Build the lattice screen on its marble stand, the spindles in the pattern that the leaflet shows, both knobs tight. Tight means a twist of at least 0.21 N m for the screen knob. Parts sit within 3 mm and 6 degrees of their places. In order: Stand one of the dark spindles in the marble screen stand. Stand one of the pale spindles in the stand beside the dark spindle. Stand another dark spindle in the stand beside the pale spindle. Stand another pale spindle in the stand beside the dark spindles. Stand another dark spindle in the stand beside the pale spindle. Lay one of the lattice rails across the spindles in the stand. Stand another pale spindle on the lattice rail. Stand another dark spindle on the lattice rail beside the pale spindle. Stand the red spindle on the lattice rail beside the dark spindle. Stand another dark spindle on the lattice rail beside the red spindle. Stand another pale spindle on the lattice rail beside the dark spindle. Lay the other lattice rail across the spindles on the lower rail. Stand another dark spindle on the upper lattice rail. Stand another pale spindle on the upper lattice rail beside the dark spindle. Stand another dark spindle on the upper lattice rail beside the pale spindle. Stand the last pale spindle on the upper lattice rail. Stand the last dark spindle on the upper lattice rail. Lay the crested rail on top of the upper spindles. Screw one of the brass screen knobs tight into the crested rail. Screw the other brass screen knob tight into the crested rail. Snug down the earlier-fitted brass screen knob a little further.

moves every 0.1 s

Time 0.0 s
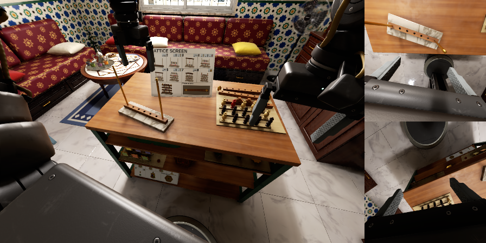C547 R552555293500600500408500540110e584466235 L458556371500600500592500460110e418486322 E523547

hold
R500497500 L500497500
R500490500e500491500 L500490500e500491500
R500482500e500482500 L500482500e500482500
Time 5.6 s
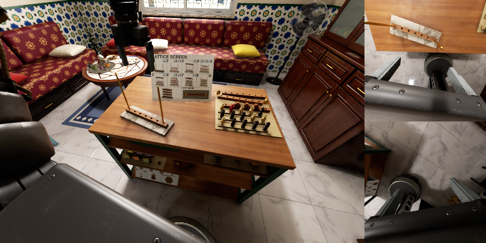C547 R663599161496600506553508415110e610502144 L458556371500600500592500460110e418486322 E523547

R505490481493500496500e494486508
R503492487495500497500e496490506
R502495491497500498500e497493504
R501498496
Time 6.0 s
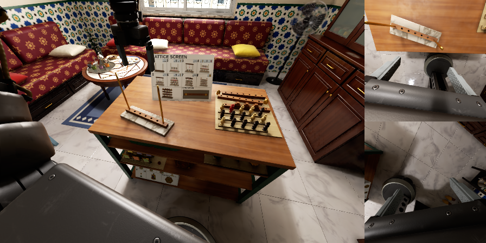C547 R665595156500600500553500415110e608497147 L458556371500600500592500460110e418486322 E523547

hold
hold
R500500500
L503501499500501500500
L512504497502507501500
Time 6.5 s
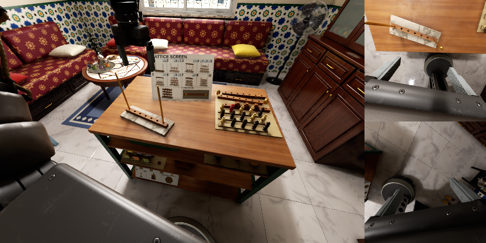C547 R665595155500600500553500415110e608497147 L458556371500600500591500459110e418486322 E523547

L530510493504517503500e517495501
L550518485505528505500e530492501
L568526473506537506500e541491501
L579535457505544505500e547493500
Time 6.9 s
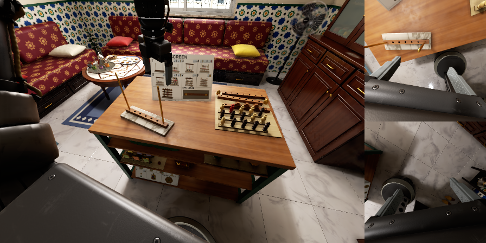C547 R665596155500600500553500415110e608497147 L480564363495599509567510426110e428484323 E523547

L582544437502549503500e551495499
L573549421498549501500e551497497
L559550410495547499500e549500496
L540544411492540499500e542502496
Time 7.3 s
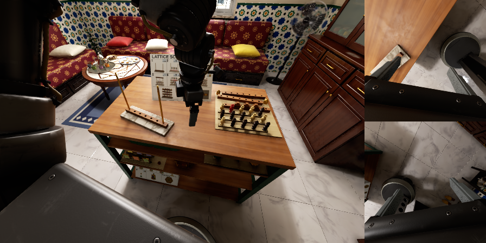C547 R665596155500600500553500415110e607497147 L506583332498600509508509401110e449482321 E523547

L523535421491532499500e533503496
L510524442492522499500e522503497
L503513467495512499500e511502499
hold
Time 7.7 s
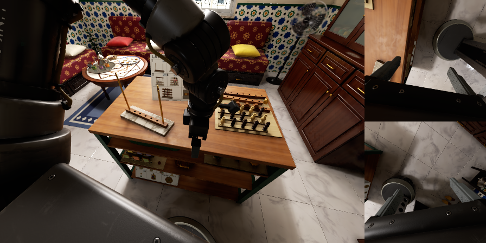C547 R665595156500600500553500415110e607497147 L510592312500600501481501402110e460483320 E523547

hold
hold
L500500500
hold
B505500492
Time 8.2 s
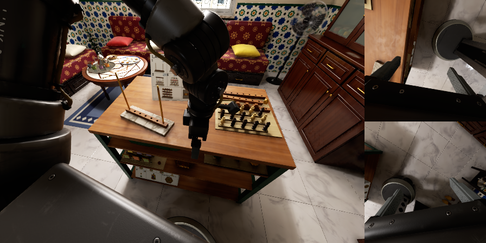C547 R665595155500600500553500415110e607497147 L510592312500600500481500402110e460483320 E523547

B514500478
R500500500 B525499460
L503501503 B533498447
L503501502 B540498437
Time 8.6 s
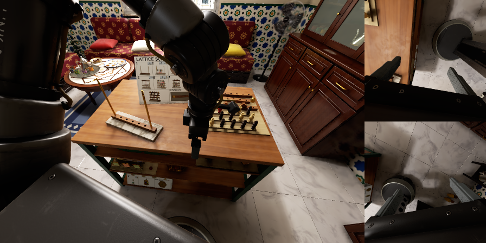C547 R665595155500600500553500415110e608497147 L511592312501600500481500402110e460483320 E523547

R501501500 B543497433
R500500499 B543497432
B540498437
B535498446
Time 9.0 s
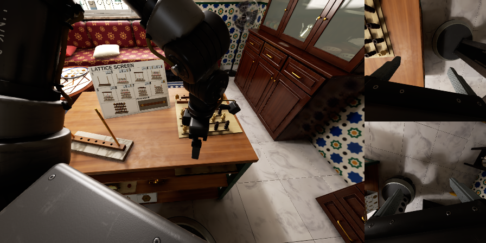C547 R664595155500600500553500415110e607497146 L511592312500600500481500402110e463483322 E523547

B527499457
B517499473
R499499500 L498499498
R499499500 L497499498 B501500501
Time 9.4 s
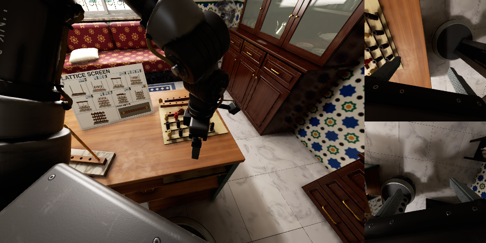C547 R664596155500600500553500415110e607497146 L511592312500600500481500402110e459483319 E523547

B499500508
B500500514
B500500520
B500500525
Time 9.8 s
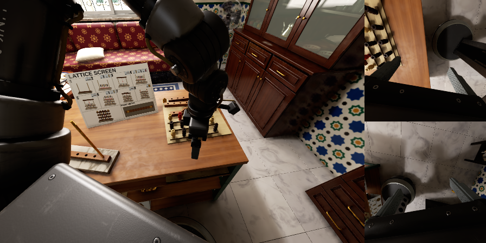C547 R665596155500600500553500415110e607497147 L510592312500600500481500402110e460483320 E523547

R500499502 L499500501 B500500531
R499499501 B500500536
B500500541
B500500545
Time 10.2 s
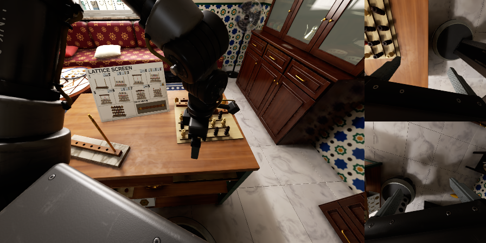C547 R665595156500600500553500415110e608497147 L510592312500600500481500402110e460483320 E523547

B500500550
B500500555
B500500560
R500499501 B500500563
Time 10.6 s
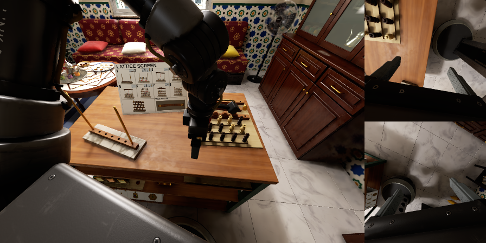C547 R665596156500600500553500415110e608497147 L510592312500600500481500402110e460483320 E523547

L499500500 B500500567
R500500501 B500500571
B500500574
B500500576
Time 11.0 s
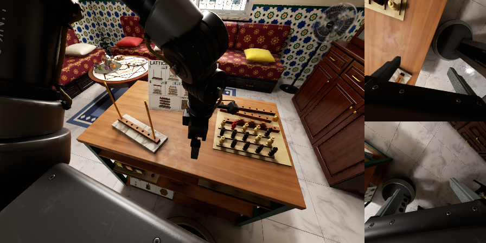C547 R665596156500600500553500415110e608497147 L510592312500600500481500402110e459483320 E523547

B500500579
B500500581
B500500583
B500500585
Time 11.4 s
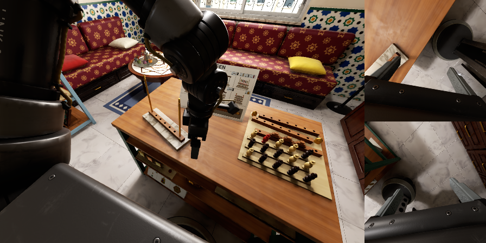C547 R665596156500600500553500415110e608497147 L510592312500600500481500402110e459483320 E523547

B500500585
B500499586
R500500500 L499500500 B500499588
B500499587
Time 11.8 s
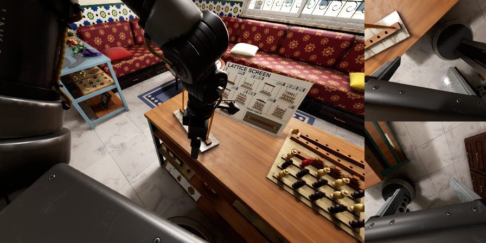C547 R665595156500600500553500415110e610497151 L510592312500600500481500402110e456483319 E523547

B500499588
B500499587
B501499586
B501499584
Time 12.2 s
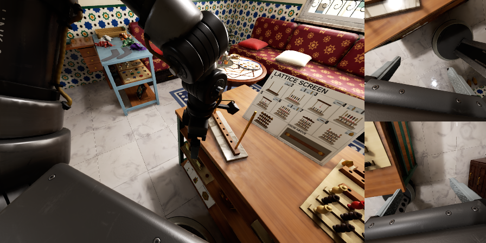C547 R665596156500600500553500415110e608497147 L510592312500600500481500402110e459483320 E523547

B500499581
B500499580
B500499579
B500499575
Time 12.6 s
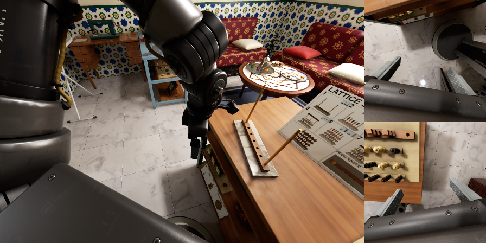C547 R665596156500600500553500415110e608497147 L510592312500600500481500402110e459483320 E523547

B500499571
B501499568
B501499565
B501499561
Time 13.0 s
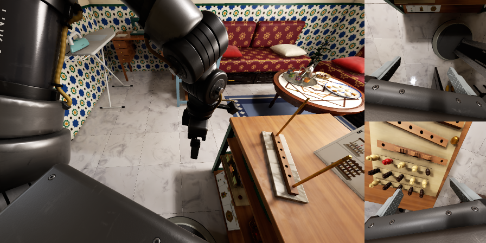C547 R665596156500600500553500415110e608497147 L510592312500600500481500402110e459483320 E523547

L500500500 B500499557
R499499499 B500499554
B501499548
B501499543
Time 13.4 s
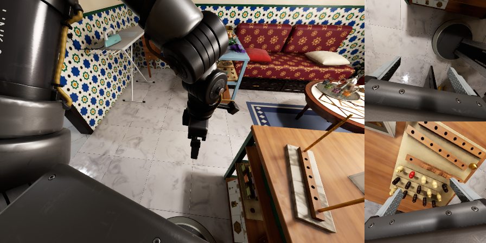C547 R665595156500600500553500415110e609497149 L510592312500600500481500402110e458483320 E523547

L501500500 B500499538
R500500499 B500499533
B501499527
B501499522
